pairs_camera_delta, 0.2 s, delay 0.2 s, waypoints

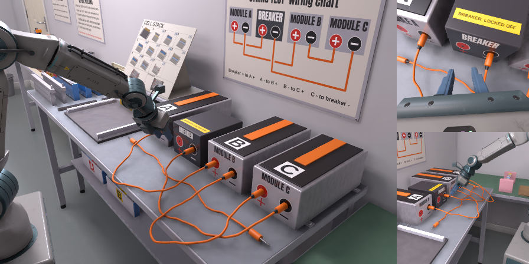R -115 12 1095, 30 54 79, 87 19 -46, 34. Camera 1451, 0 -90 -43

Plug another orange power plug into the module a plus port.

position x=-47 y=-22 z=+31 rotation rx=-0.4 ry=-15.3 rz=-7.9
